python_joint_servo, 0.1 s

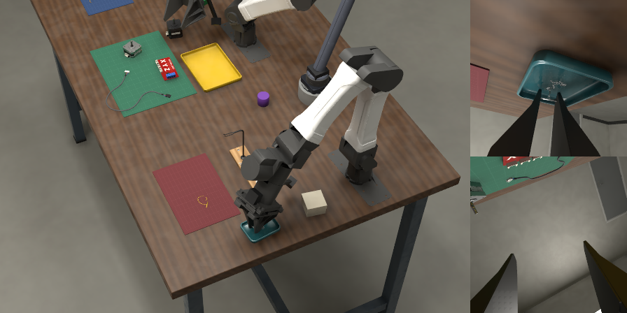R joints -60 -55 160 28 17 -31, 263 -341 124, 94 29 -20, -25 95 19, 75. L joints -2 -6 140 10 96 10, 380 324 18, 58 13 -80, -24 97 -2, 17. Camera 939 1274 1561, -31 -58 -76, -88 48 -1
right.servo_j([-1.049, -0.961, 2.792, 0.489, 0.301, -0.534])
right.gripper.move(0.075)
left.servo_j([-0.040, -0.099, 2.438, 0.173, 1.679, 0.174])
left.gripper.move(0.017)

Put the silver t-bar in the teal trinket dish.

left.servo_j([-0.040, -0.097, 2.438, 0.168, 1.678, 0.175])
left.gripper.move(0.032)
